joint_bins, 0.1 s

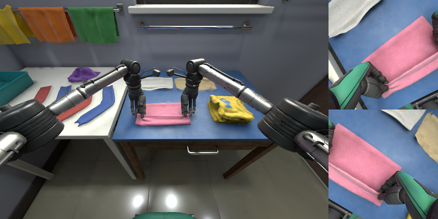R joints 84 19 -69 57 74 -98 35, 568 -101 779, -72 4 -69, 69 3 -72, 0, tips 15 37 126, 20 52 126, 6 51 125, -12 47 122, -27 49 109. L joints 84 22 -70 61 76 -97 41, 560 103 779, -72 -9 -69, -69 -3 72, 0, tips 15 -36 125, 21 -49 125, 2 -48 125, -12 -47 122, -28 -49 109. Torso joints 165. Base. Head 0 33. Camera 188 0 1206, 69 0 -72, 0 -100 0

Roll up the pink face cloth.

126 134 128 142 125 132 134 0 127 124 131 128 132 129 128 130 128 127 130 128 128 129 128 126 133 128 140 125 132 133 0 127 130 130 128 126 129 128 127 129 128 127 128 128 127 128 128 128 128 128 128 128
